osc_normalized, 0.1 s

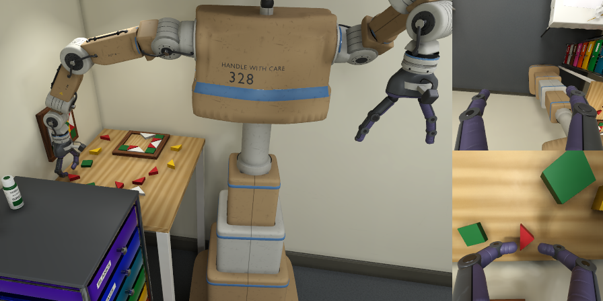R -26 -704 34, 0 0 -100, 98 -19 0, 31, tips 0 -24 130, 0 23 131. L 409 258 480, 0 0 -100, 0 -100 0, 126, tips 0 75 146, 0 -74 147. Base. Camera 1068 -96 840, -85 -1 -53, -2 100 3

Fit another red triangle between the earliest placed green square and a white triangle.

[0.001, -0.003, -0.015, 0.000, 0.000, 0.000, 0.52, 0.000, 0.000, 0.000, 0.000, 0.000, 0.000, 0.000, 0.000, 0.000, 0.000, 0.000, 0.000, -1.00, 0.000, 0.000, 0.000, 0.000, 0.000, 0.000, 0.000, 0.000, 0.000]
